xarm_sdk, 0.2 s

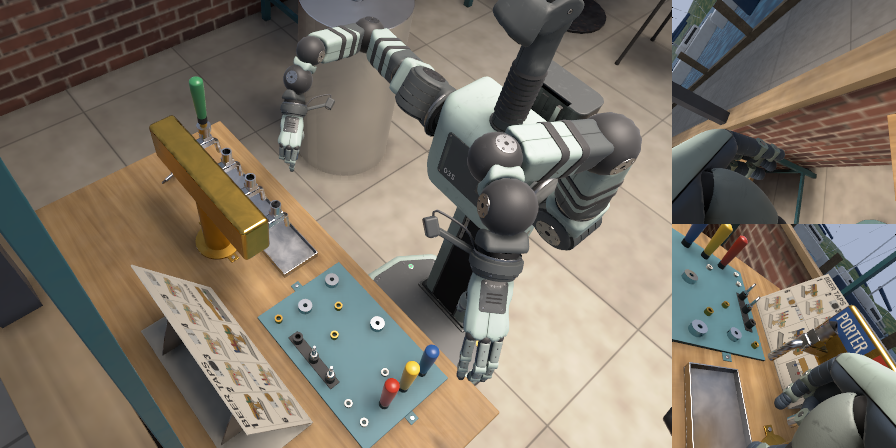R 337 -346 196, 11 13 -99, 70 70 17, 20, tips 13 16 104, 13 62 105, 5 36 62, -8 34 55. L 498 304 542, 1 0 -100, -66 -75 0, 81, tips 13 10 103, 18 -89 104, 3 -89 105, -11 -90 102. Base. Camera 861 420 1237, -39 -43 -81, -80 60 7
right.set_servo_cartesian([336.8, -345.9, 196.3, 170.2, -0.5, 135.2])
right.set_gripper_position(214)
right.move_thumb(12.8, 16.4, 104.2)
right.move_index(12.6, 62.1, 105.5)
right.move_middle(5.4, 36.3, 62.0)
right.move_ring(-8.2, 34.3, 55.3)
left.set_servo_cartesian([497.8, 304.0, 541.9, -179.8, -0.4, -41.4])
left.set_gripper_position(850)
left.move_thumb(12.6, 10.3, 103.3)
left.move_index(17.7, -89.0, 104.3)
left.move_middle(3.4, -89.5, 105.3)
left.move_ring(-10.6, -90.1, 102.1)
base.move(0.0, 0.0, 0.0)

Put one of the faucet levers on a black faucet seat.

right.set_servo_cartesian([337.1, -346.5, 195.9, 170.3, -0.5, 135.2])
right.set_gripper_position(211)
right.move_thumb(13.0, 16.7, 104.1)
right.move_index(12.4, 62.7, 105.5)
right.move_ring(-8.2, 34.2, 55.4)
left.set_servo_cartesian([497.9, 302.8, 542.1, -179.7, -0.4, -41.4])
base.move(2.8, -45.4, 0.0)
